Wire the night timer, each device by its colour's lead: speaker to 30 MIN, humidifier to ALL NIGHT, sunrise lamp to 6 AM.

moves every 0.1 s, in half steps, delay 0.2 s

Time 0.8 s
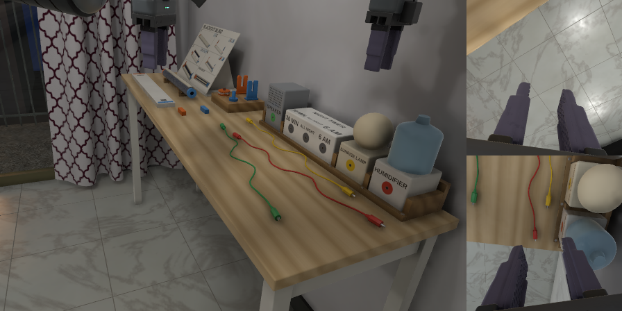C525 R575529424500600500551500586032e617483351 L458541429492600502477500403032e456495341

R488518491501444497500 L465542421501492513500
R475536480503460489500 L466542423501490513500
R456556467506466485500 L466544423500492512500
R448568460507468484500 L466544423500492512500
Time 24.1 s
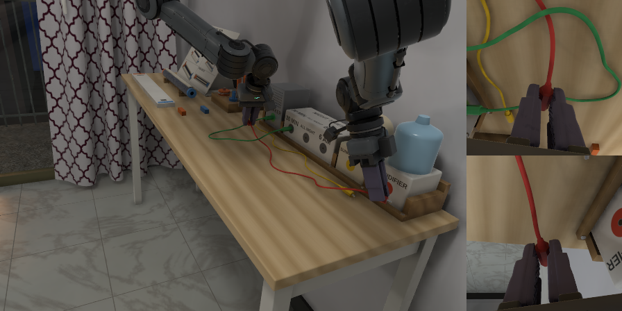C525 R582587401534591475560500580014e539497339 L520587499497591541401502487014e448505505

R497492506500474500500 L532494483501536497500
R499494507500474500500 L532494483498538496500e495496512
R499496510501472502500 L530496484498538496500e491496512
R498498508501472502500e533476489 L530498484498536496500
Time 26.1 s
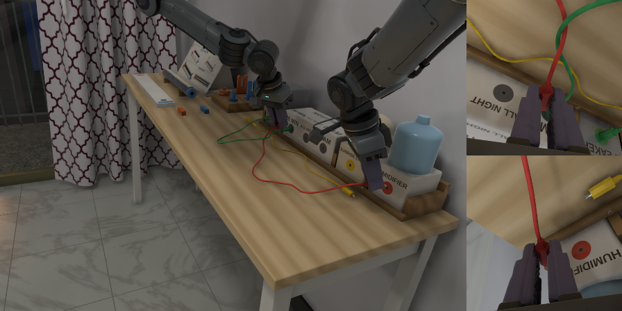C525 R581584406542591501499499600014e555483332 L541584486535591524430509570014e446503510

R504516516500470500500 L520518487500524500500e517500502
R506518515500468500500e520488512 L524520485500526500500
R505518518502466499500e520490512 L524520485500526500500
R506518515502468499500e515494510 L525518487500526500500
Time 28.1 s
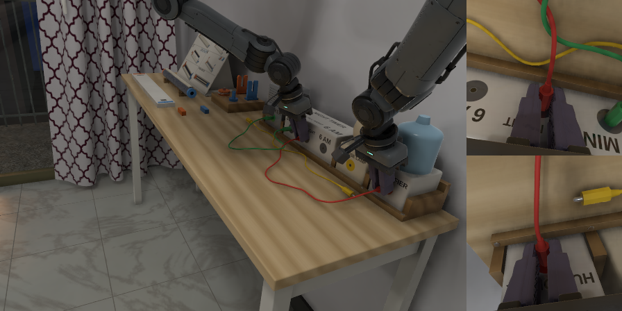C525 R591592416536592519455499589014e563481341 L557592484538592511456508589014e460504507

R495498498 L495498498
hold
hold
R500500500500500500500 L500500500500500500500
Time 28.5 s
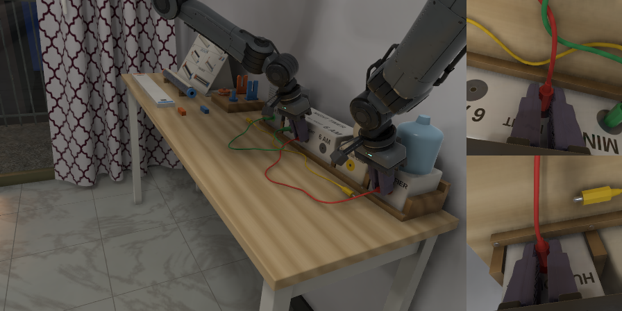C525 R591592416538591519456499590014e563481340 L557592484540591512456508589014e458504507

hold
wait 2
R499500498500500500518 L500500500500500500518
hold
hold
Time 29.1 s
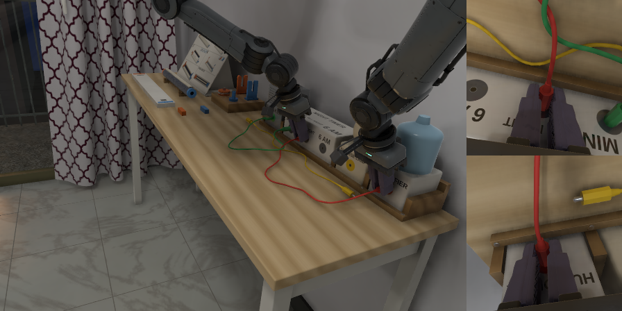C525 R591592416538591520456499590014e563480340 L557592484540591512456508589014e458504507

hold
hold
hold
R497496499500502500500 L497496499500498500500
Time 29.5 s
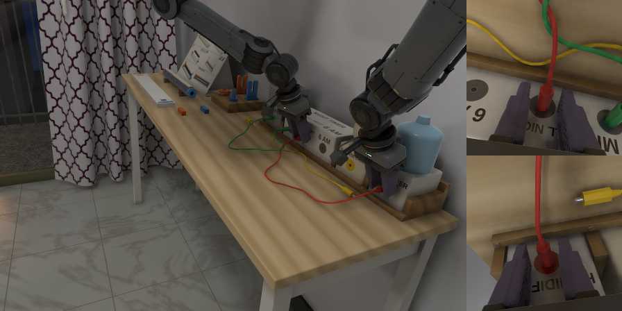C525 R590592416538591519456499590032e563480340 L557592484540591512456508589032e458504507

R491484496500506500500 L492484498500494500500
R485474494500514500500 L485474501501488502500
R484472495500524500500 L476466511501478502500
R481474503500530500500 L469468526501470502500
R482484512500534500500 L464480542501466502500
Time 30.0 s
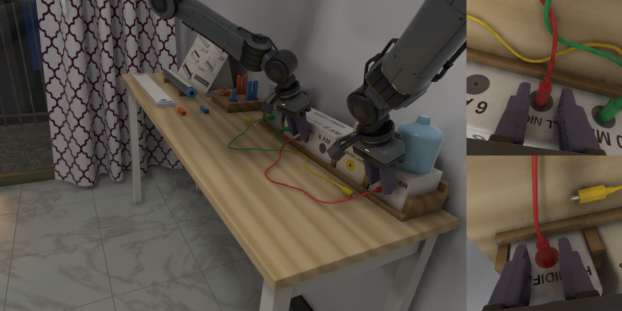C525 R588588415539591516463499593032e562480337 L555588485539591515449507586032e454504508

R482494517500536500500 L463488554503464501500
R484498516500536500500 L463492557504466503500
R484500516498536501500 L463494557502466504500
R483500518498536501500 L463494554501464502500
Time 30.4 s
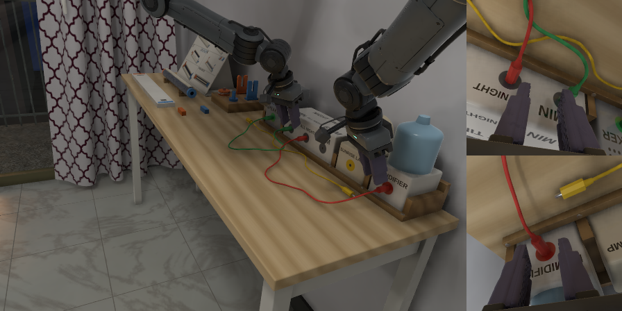C525 R584585418542591506489499599032e557486340 L547583495532591525429506570032e448503510

R481500519500536500500 L464496556503464501500
R482500517499536498500 L465498553503466501500
R484500516499536498500 L468500549501466502500
R483498518500536500500 L465502549502464504500e491498505
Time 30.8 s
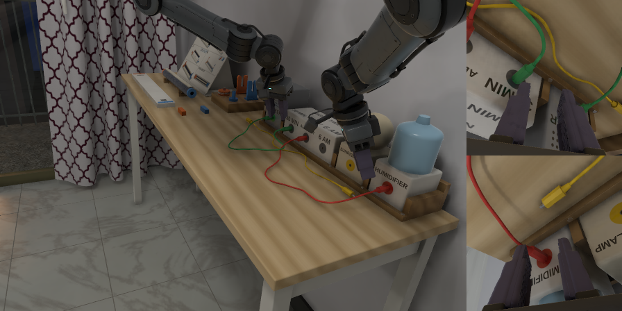C525 R580585422541591492520500598032e550494347 L537582508522591535411504545032e443503511

R483500518500536500500 L465502549502464504500e494498506
R481500519500536500500 L468502549502466504500
R480500518500536500500 L468506545501466502500
R480498518500536500500 L467508543503464501500
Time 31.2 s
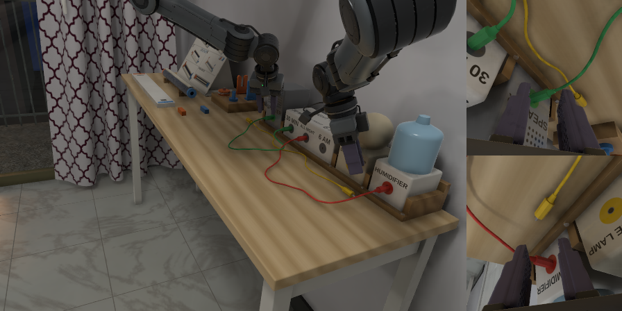C525 R576585426537591481547500588032e542500355 L530583519509591540402502519032e441503511

R480500518500534500500 L468506545504464503500
R483500518499532498500 L471504543502468504500
R486498517499528498500 L474504537501472502500
R490498510500520500500 L481504524501480502500
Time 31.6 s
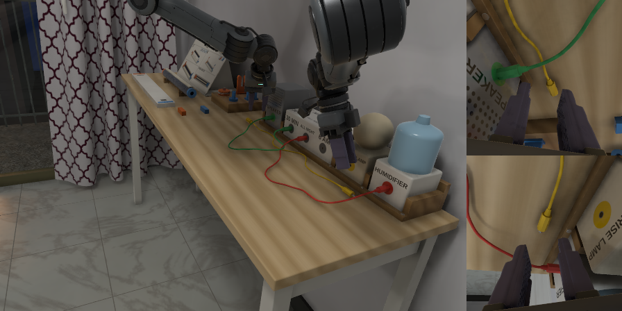C525 R572585429531591472567500575032e536504363 L523584528498591542400500495032e441503509

R493500504500512500500 L489502513501490502500
L496500505500496500500
hold
hold
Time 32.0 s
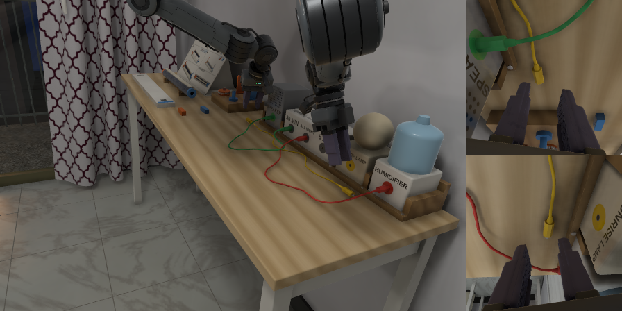C525 R570585431528591468576500565032e535504366 L520585533492591542402499482032e441503508

hold
hold
R501500502
hold
R501500502
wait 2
R504504498500504500500 L502506504501496497500
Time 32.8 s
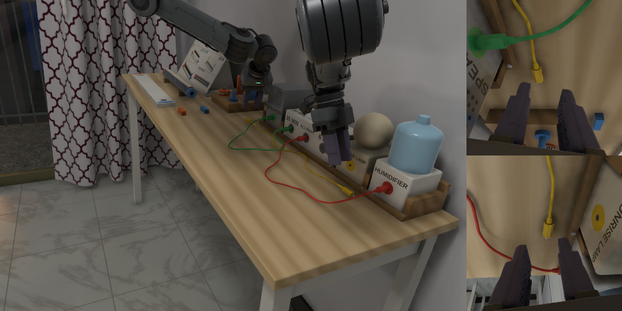C525 R570585432528591468576500565032e535504366 L520585533492591542402500482032e441503508

R505510497501508497500 L501512506502492495500
R509520495503514494500 L502520512504486491500
R513530491507518492500 L502530517505480488500
R517536489508522489500 L503534519504476486500
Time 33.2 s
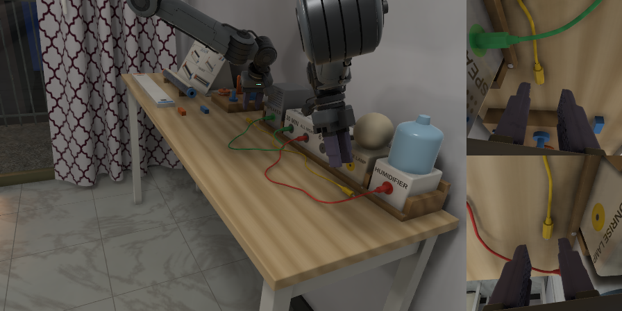C525 R571587431528590467580497560032e535504367 L520587535493590543403504476032e442504507

R518540488508524489500 L504536520505476484500
R515540490507518492500 L503538523504480486500
R512536489503512494500e507498512 L501536522504486491500
R510528490e507496510 L501530515502492495500
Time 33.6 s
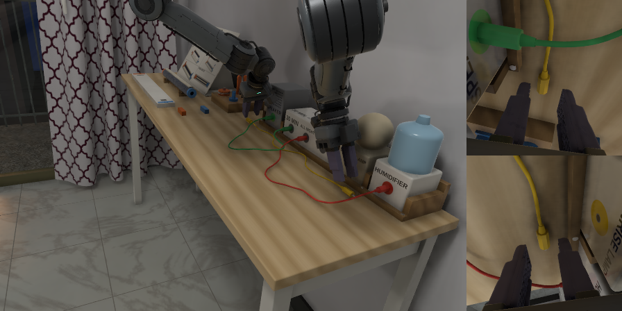C525 R575596428529590468588488546032e536504369 L521596539495589544410515460032e446506501

R508520493502502499500e504498507 L500520509
L497510504
R500502500
R500500500 L500500500
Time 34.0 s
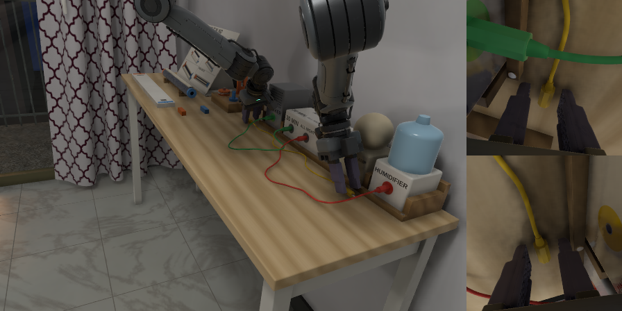C525 R576601427530590467589486543032e537504371 L521600542495589545412517457032e448507500

R500500500500500500468 L500500500500502500468
hold
L500500500500500500500
hold
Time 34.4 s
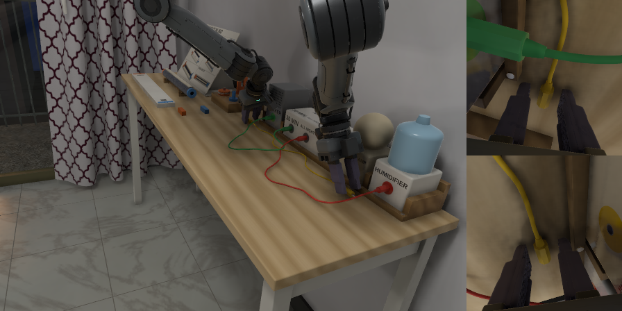C525 R576601427530590467589486543028e537504371 L521600542496589545411517457032e448507500

hold
hold
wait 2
R500496500498496501500 L491494491501504502500
R500488500498494501500 L477486478499508503500
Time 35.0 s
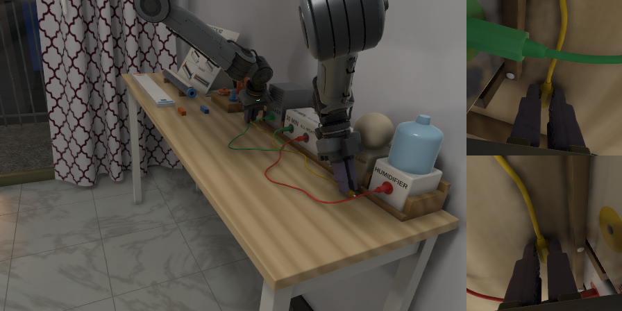C525 R576601427530590467589486543013e537504371 L521600542496589545411517457014e448507500

R499478498499488503500 L458476461500514504500e438490516
R497470499497482504500 L444466446499520507500e421482527
R498470501496478505500 L431468435499522507500
R499472503496476505500 L426474431499522507500
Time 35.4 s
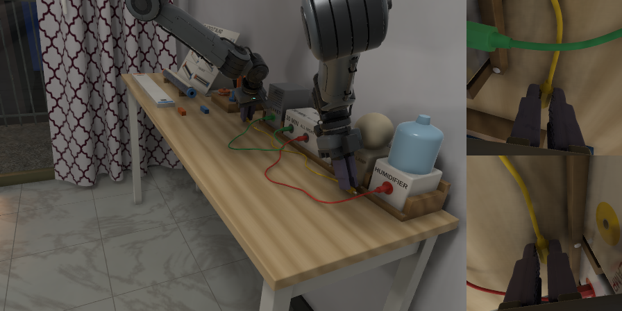C525 R576596427531590469585488552013e538503367 L512595533498589545407514467014e436504503

R498478501496474505500 L424484427498522508500
R497484499494474506500 L423490426498522508500
R496488502496474505500 L426492426499520507500e470472537
R497490504497474504500 L424494427499520507500e484476538
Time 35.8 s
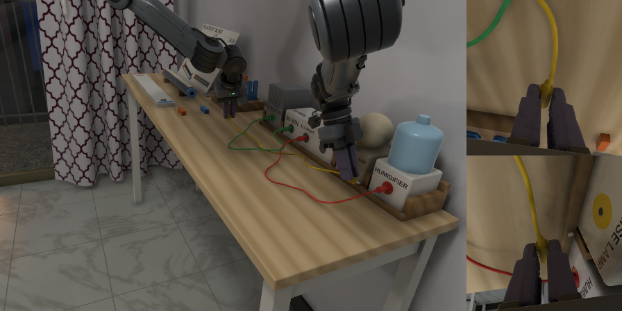C525 R576591427533590472573494568013e539503363 L495591517500590544402509483014e422498509

R498490501497474504500 L427494428499522507500
R497490499499472503500 L427494424499522507500
R495492498501472502500 L445492423498524505500
R496494500504474500500 L474492423496528502500
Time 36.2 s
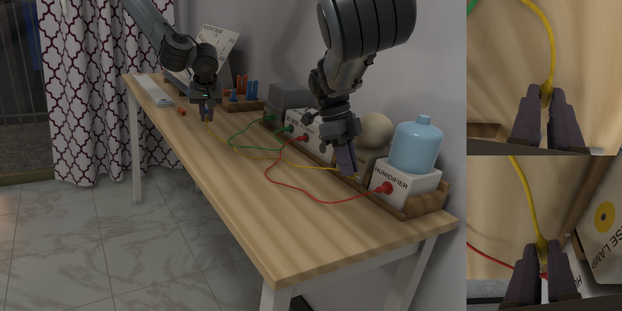C525 R575589428536590477560497580013e542501359 L481589503503590543400504498014e420495516

R496494502506474499500 L533494439496530497500
R496492502507474501500 L585494456495528491500e539518492
R498492501507474501500 L609492466494526489500e542516498
R494494501508474498500 L609492470494526489500e535512497
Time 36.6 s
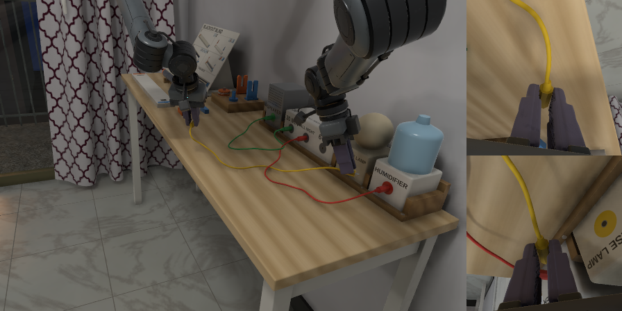C525 R573587428540591488542494591013e546498352 L481588488512591540402505519014e426498514

R491494500510474497500 L607494471494526489500e531510494
R494494501511474499500 L607494471493526488500e528510494
R494494501509474500500e537470480 L609492470493526488500e529510491
R493492499508474498500 L606492470494526489500e530512488
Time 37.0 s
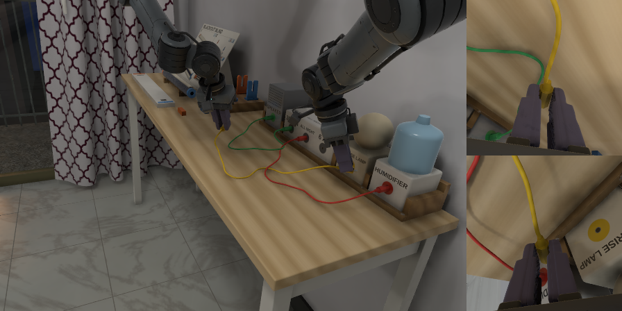C525 R572586428542591504520486597013e553492347 L509586480529591531410515540014e434501512

R493492499510476497500 L607492471493526488500e533512485
R493494499511476499500 L605492470493526488500e534510484
R491494500509478500500 L601492472494524489500e538510482
R496494500508482498500 L593494474494522489500e540510481
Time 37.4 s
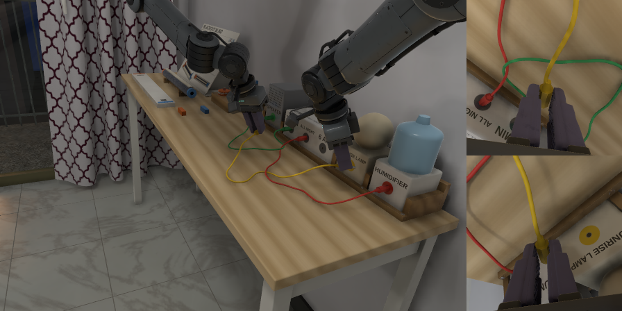C525 R571584428542589517503480598013e560485343 L530585475540589522420523555014e442503509

R496498500506486499500 L569494481496516493500e532506487
R496498502504492498500 L541496487497510495500
R498498501502496499500 L518498495
L504500500500502500500
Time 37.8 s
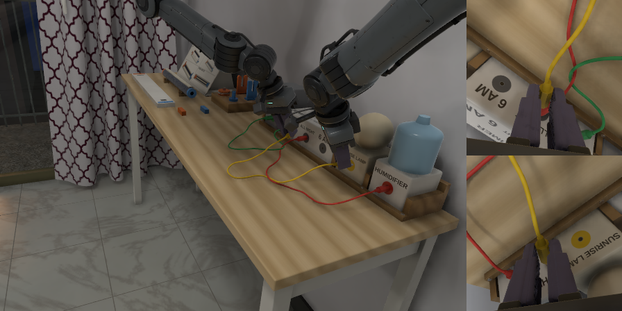C525 R570583428540588527490475596013e562482341 L548583469549586512431530565014e449505506

hold
hold
R500504504500496500500 L504502498500504500500
R499510510498490501500 L508508493500510500500
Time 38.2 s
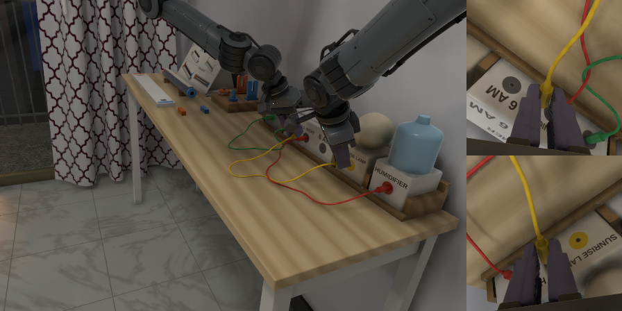C525 R570583428540588528489474596013e562482340 L549583469549586512431530566014e449505505

R502514520498482501500 L515514490498518501500
R502518529500476500500 L522518486498524501500
R502524533500472500500 L527522483500530500500
R502524533500470500500 L527524483499532498500
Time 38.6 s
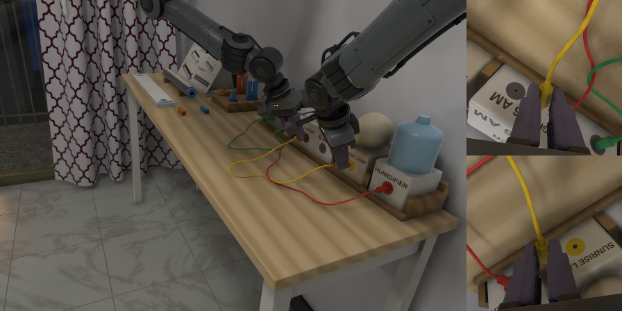C525 R570586432535588532477475594013e563482344 L552586467550587505440530574014e452505505

R506520531501472502500 L528520489497526499500
R512516526501480502500 L528514496498520501500
R518508520500490500500e511498521 L529506503500512500500
R521502514e511496517 L523502508
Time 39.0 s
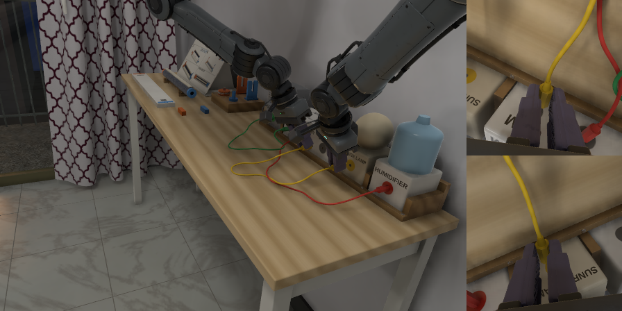C525 R571591439528588539459475587013e565483349 L559591464550586494457531584014e458505505

R521498509 L518500508
R516498509 L518500508
R518498508 L518498508
R521498509 L519496510
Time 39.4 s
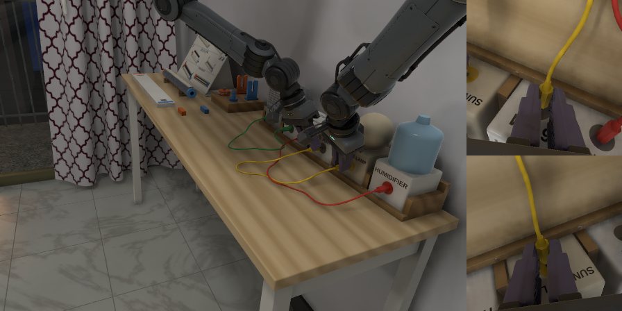C525 R575591441528588539458475587013e566483352 L563591466550586493458531585014e461505504

R526494511 L526494513
R531492515 L530492518e521494505
R536492517 L537490521
R540490519 L542490523
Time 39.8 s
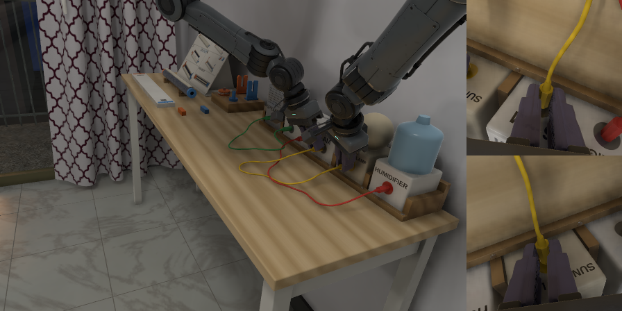C525 R577591442526589538457475587013e567482354 L564591466548587492458531585014e464504504

R537490518 L542488523
R534490516503502494500 L532488517
R516494509 L514492508
R500498500 L498496501
